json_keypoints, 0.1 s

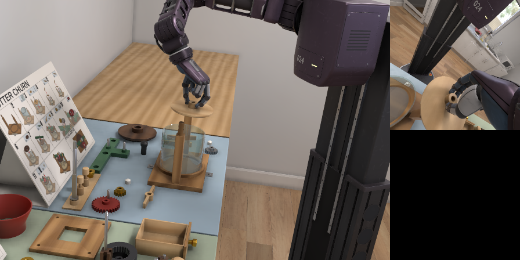R 401 -95 267, 9 -1 -100, -76 64 -7, 16, tips 13 24 104, 20 53 105, 5 53 105, -9 35 47, -18 35 43. Base. Camera 947 1052 710, -41 -83 -38, -91 40 10
{"arm": {"points": [390.4, -94.2, 386.9, 415.4, -106.5, 268.8, 387.5, -83.1, 266.0], "thumb": [12.7, 23.9, 104.0], "index": [19.8, 52.7, 105.1], "middle": [4.7, 53.2, 105.0], "ring": [-8.7, 35.2, 47.5], "little": [-18.2, 34.7, 42.6]}, "base": [0.0, 0.0, 0.000]}

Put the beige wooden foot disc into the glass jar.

{"arm": {"points": [377.9, -145.1, 383.0, 396.1, -153.3, 264.1, 379.9, -139.0, 262.6], "thumb": [13.9, 39.7, 98.7], "index": [18.2, 43.2, 102.1], "middle": [4.9, 45.0, 101.3], "ring": [-8.9, 35.4, 47.3], "little": [-17.7, 34.0, 43.2]}, "base": [0.1, 0.1, 0.000]}
